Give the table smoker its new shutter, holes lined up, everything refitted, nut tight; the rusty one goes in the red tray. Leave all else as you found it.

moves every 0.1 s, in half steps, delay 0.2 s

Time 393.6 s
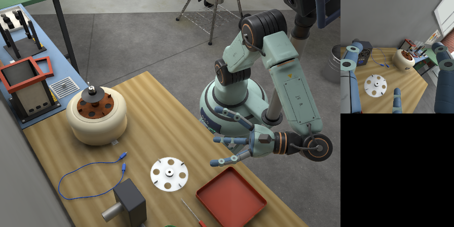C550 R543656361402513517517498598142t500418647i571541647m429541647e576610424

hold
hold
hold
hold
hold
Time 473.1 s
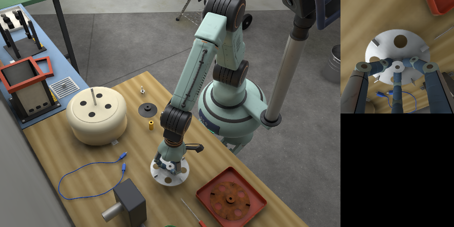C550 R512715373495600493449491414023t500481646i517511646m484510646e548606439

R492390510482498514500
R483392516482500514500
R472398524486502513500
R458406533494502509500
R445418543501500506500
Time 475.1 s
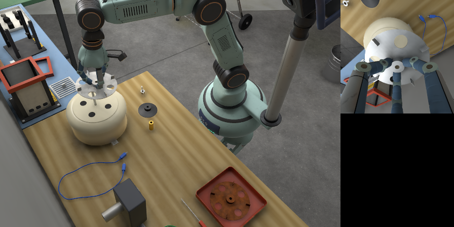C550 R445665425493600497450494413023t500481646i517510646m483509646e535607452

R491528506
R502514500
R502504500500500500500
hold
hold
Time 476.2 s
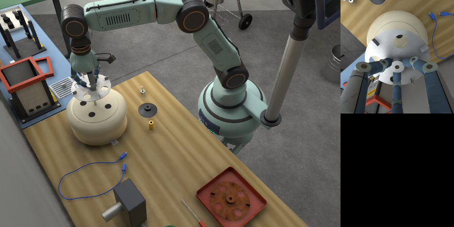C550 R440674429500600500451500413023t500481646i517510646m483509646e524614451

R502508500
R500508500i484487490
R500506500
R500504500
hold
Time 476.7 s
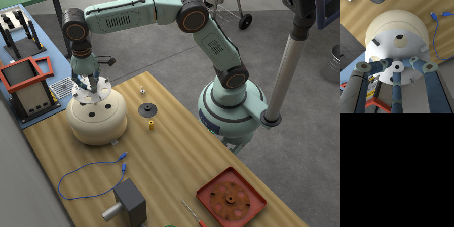C550 R440677429500600500452500413023t500481646i517510646m483509646e524614451

hold
hold
R500510500
R500524500
R500542500
R500552500
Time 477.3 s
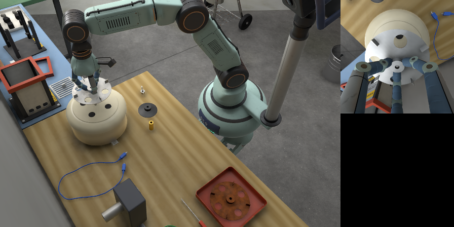C550 R440678429500600500452500413023t500481646i517510646m483509646e524614451

R502556500
R502554500
R502544500
R500530500
R500518500
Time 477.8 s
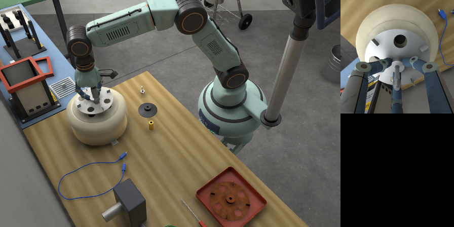C550 R440692429500600500452500413023t500481646i517510646m483509646e522615450

R500512502
R500506500
hold
R500500500
hold
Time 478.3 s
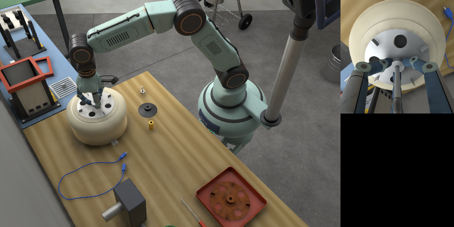C550 R440698429500600500452500413023t500481646i517510646m483509646e522615450

R500502500t500512494i488490493m513491492
R500500500t500504498i496497498m505497498
Rt500499500i501501500m499501500
R500498500t500497500i503502500m497502500
R500496500t500496500i503502500m496502500
R500486500
R500472500
R500450500t500498500i501501500m498501500
R500432500i501501500
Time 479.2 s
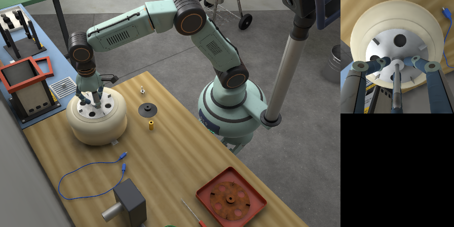C550 R440695429500600500452500413032t500476646i521512646m479511646e522615450

R500420500
R502418500m499501500
R516418499
R534428497500498502500
R566454495498496509500
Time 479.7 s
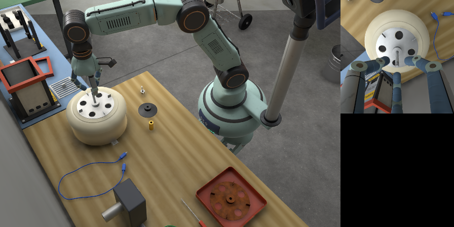C550 R440676429500600500452500413035t500474646i522513646m478512646e524613451

R597484493495498515500
R611500492491498518500
R609510493492496520500
R604522492491496518500
R600534492491496516500
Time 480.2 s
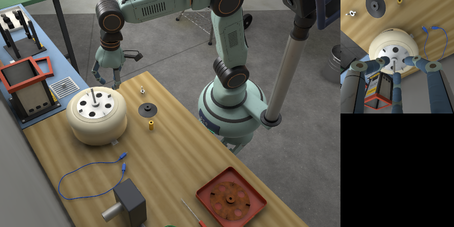C550 R462668427488599495454490412035t500474646i522513646m477513646e548601456

R593552494491498514500
R580566494493496507500
R564578495501496494500
R550590494507496482500
R532598496510496478500
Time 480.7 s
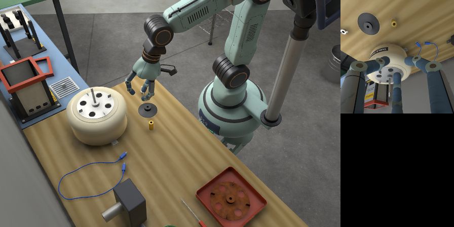C550 R486681425475596488459479411035t500474646i522513646m477513646e576596467

R520600498510498480500
R510594498509498482500
R504582499509498484500
R500558500507498486500
R500536498506498489500
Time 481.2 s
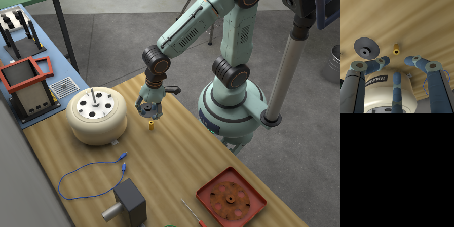C550 R493708425493600496459494409035t500474646i522513646m477513646e564597462

R500518500
hold
hold
hold
R500508500t500503500i498498500m503498500
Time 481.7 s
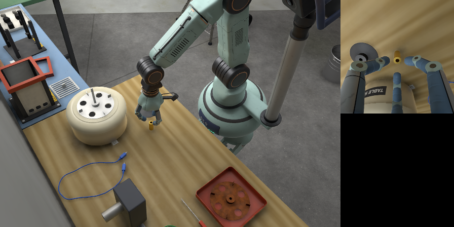C550 R493715425500600500460500408035t500474646i522513646m477513646e555599457

R500520500t500503499i496497499m505498499
R500534498t500503500i498499500m503499500
R500542498t500504499i494497498m506497498
R500536500t500501501i500500501m500500501
R500526502t500504499i494496498m506496498
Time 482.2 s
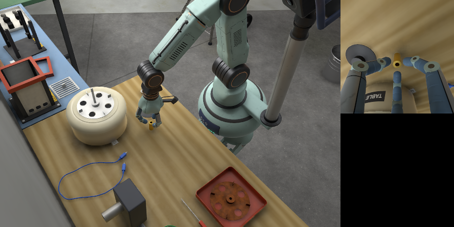C550 R493720424500600500460500408029t500477646i519511646m481511646e552600455

R500514500t500499501i502501501m498501501
R500504500i502501501m498501501
hold
hold
Rt500505500i496498500m504498500
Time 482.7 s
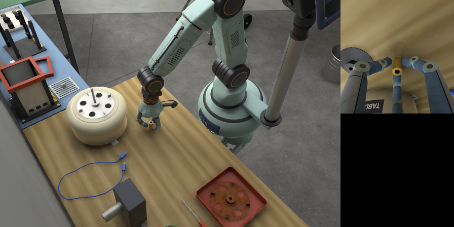C550 R493725425500600500460500408026t500479646i518510646m482511646e549602453

Ri496498500
Rt500505500i496498500
Rt500505500i496498500m504498500
Rt500505500i496498500m504498500
Rt500505500i496497500m504497500
Rt500502498i497498498m503498498
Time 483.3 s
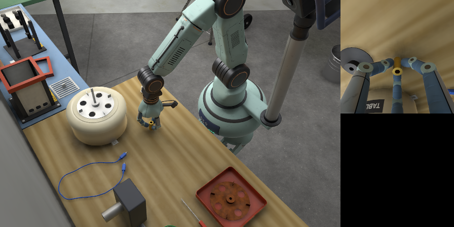C550 R493725425500600500460500408018t500484647i515509647m485509646e549601453

Rt500506496i492495495m508495495
Rt500510494i487492492m513492492
hold
hold
Rt500510495
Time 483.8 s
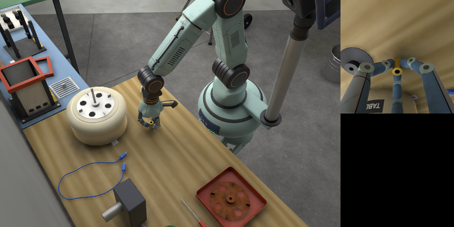C550 R493725425500600500460500408014t500486646i513508646m487508646e549602453

R500498500
R500488500
R500472500
R500448500497502505500
R502424500496502509500
R502406502494502511500
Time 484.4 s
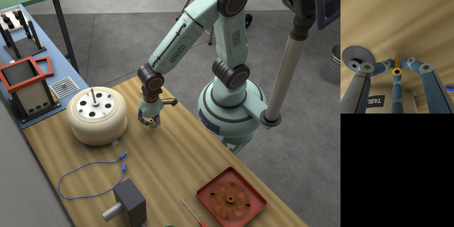C550 R493721425499600500460499408013t500486646i513507646m487508646e551601454

R500396502493504514500
R496392501491504514500
R490394500491502514500
R478396502491502518500
R466398505492504520500
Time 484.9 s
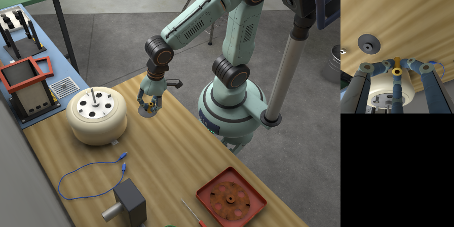C550 R493694425487599492458488410013t500486646i513507646m487508646e570597465

R450406506493504516500
R434418505496504509500
R415434504502504500500
R405450506507504493500
R396466508508504488500
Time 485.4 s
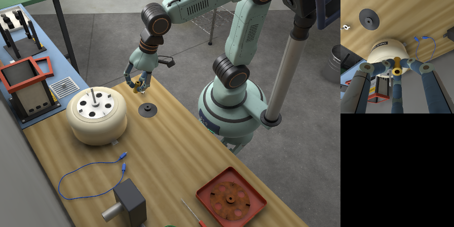C550 R480668426474596487457477413013t500486646i513507646m487508646e577596467

R391478507509504484500
R389490508510504480500
R391502507510504480500
R407522506508504480500
R432538505507502482500
